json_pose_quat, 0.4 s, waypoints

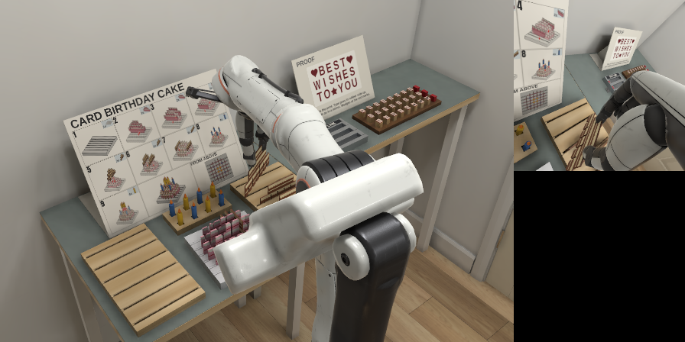R 622 -239 189, -1 -1 -100, 51 -86 0, 26, tips 21 35 176, 21 101 178, 9 64 89, -14 60 80, -31 60 73. Base. Camera -234 387 973, 63 -46 -62, -59 -81 0
{"arm": {"position": [0.622, -0.239, 0.189], "rotation": [0.002, 0.964, 0.267, -0.004], "gripper": 0.026, "thumb": [0.021, 0.035, 0.176], "index": [0.021, 0.101, 0.178], "middle": [0.009, 0.064, 0.089], "ring": [-0.014, 0.060, 0.080], "little": [-0.031, 0.060, 0.073]}, "base": [0.000, 0.000, 0.000]}

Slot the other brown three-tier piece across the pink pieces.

{"arm": {"position": [0.596, -0.197, 0.212], "rotation": [-0.002, 0.914, 0.406, -0.001], "gripper": 0.011, "thumb": [0.022, 0.042, 0.175], "index": [0.022, 0.093, 0.177], "ring": [-0.015, 0.062, 0.079], "little": [-0.031, 0.060, 0.072]}}
